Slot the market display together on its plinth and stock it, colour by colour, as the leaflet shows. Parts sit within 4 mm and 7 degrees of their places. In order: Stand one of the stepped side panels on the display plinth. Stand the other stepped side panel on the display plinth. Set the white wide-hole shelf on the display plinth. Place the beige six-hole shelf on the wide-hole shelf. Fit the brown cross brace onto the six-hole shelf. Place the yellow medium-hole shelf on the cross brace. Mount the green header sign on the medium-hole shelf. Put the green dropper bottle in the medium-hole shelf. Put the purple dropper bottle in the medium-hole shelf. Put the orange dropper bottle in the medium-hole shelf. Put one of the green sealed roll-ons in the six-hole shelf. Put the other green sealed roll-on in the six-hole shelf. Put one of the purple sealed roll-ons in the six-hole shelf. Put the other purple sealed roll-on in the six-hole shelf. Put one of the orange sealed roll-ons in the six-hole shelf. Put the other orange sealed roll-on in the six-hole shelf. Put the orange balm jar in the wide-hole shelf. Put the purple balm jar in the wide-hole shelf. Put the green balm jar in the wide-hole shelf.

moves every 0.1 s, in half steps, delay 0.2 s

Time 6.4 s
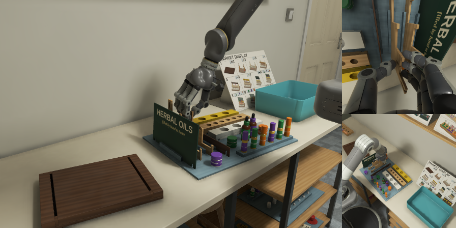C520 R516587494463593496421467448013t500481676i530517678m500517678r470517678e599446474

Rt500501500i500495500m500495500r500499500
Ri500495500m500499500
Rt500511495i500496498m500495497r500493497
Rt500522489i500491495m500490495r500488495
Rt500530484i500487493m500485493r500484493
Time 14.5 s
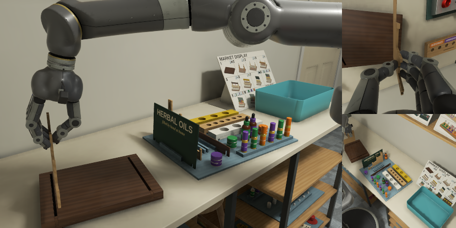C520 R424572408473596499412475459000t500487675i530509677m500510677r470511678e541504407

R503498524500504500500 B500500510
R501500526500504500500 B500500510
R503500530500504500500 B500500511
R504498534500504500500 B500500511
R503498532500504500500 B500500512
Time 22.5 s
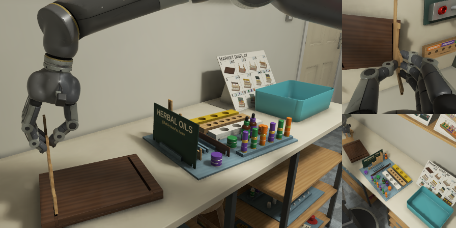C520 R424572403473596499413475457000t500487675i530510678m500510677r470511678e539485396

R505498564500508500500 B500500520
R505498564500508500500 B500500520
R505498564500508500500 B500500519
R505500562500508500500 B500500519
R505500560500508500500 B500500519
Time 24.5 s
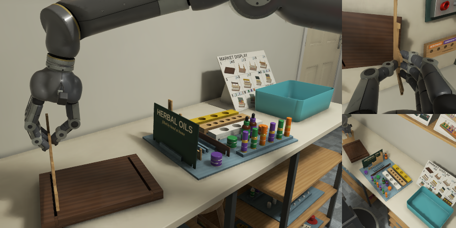C520 R424572406473596499413475458000t500487675i530510678m500510677r470511678e540490395

R504500540500504500500 B500500512
R504500536500506500500 B500500511
R504500536500506500500 B500500510
R504498534500504500500 B500500510
R503498532500504500500 B500500510
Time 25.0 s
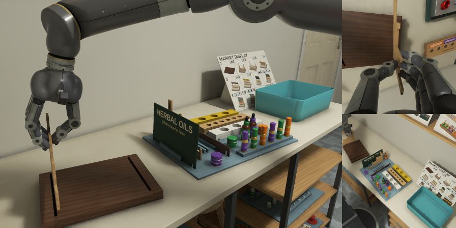C520 R424572406473596499412475459000t500487675i530509677m500510677r470511678e540492395

R503498530500504500500 B500500509
R501498530500504500500 B500500508
R501498528500504500500 B500500508
R503500526 B500500507
R503500524500502500500 B500500506
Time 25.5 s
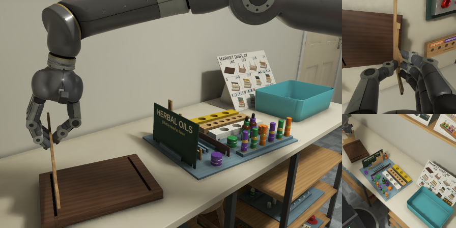C520 R424572408473596499412475459000t500487675i530509677m500510677r470511678e540493395

R503500524500504500500 B500500506
R502500522 B500500506
R504500516500502500500 B500500505
R504500514500502500500 B500500504
R502498516500502500500 B500500504
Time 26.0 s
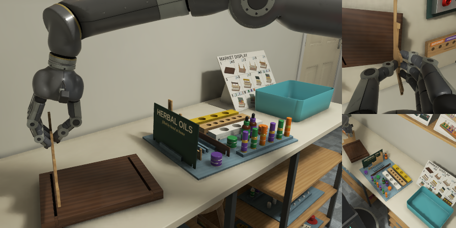C520 R424572409473596499412475459000t500487675i530509677m500510677r470511678e540494395

R500498516500502500500 B500500504
R501500512
R503500510500502500500 B500500502
R501498510
R501498508 B500500501
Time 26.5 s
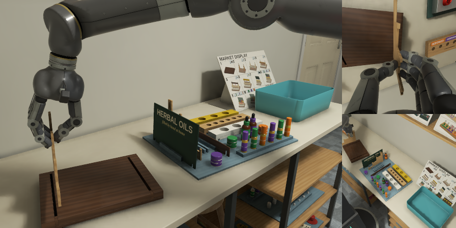C520 R424572409473596499412475460000t500487675i530509677m500510677r470511678e540494395

hold
R502498498
R504498500 B502500500
R506500503 B504500500
R509500507 B506500500
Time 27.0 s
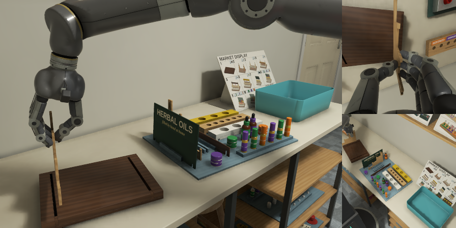C520 R425572410473596499412475460000t500487675i530509677m500510677r470511678e540494396

R513498509 B508500500
R515496510e509470513 B509500500
R517500512 B510500500
R518500516 B512500500
R520498516 B513500500
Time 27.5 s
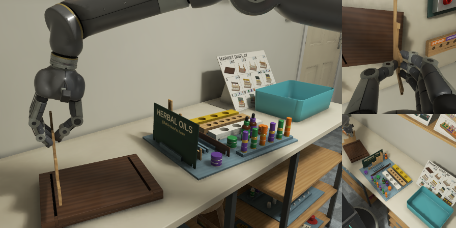C520 R425572410473596499412475460000t500487675i530509677m500510677r470511678e539488395

R522500516 B514500500
R524498517 B515500500
R524500519 B516500500
R524500517 B516500500
R526498519 B516500500
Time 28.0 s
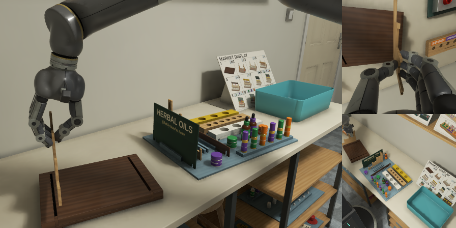C520 R425572410473596499412475460000t500487675i530509677m500510677r470511678e537479393

R526498521 B516500499
R524498519 B515500499
R524500517 B515500500
R524498517 B515500500
R522500518 B514500500
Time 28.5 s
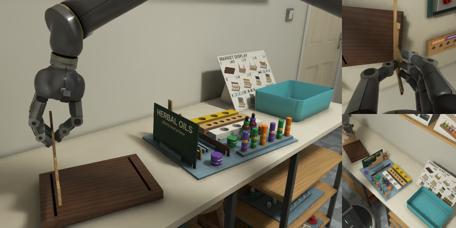C520 R424572410473596499412475460000t500487675i530509677m500510677r470511678e534471391

R520500514 B513500500
R518498514 B512500500
R517498512 B510500500
R513498511 B508500500
R511498509 B507500500
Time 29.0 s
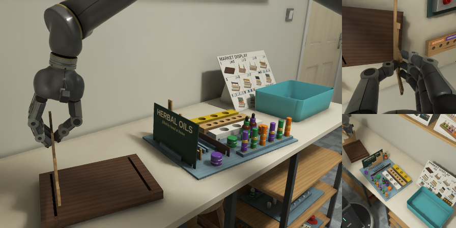C520 R424572410473596500412475460000t500487675i530509677m500510677r470511678e531467389

R509500507 B506500500
R506500503 B504500500
R504500502
hold
R502498498 B500500499
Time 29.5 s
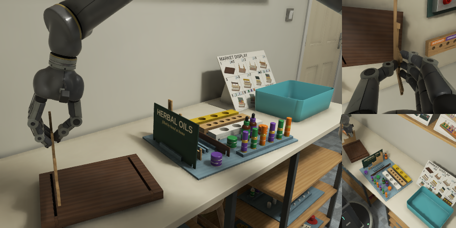C520 R424572410473596499412475460000t500487675i530509677m500510677r470511678e530465388

B500500498
R500500496 B500500497
R500500496 B500500496
R499498492500498500500 B500500495
R499498490 B500500494
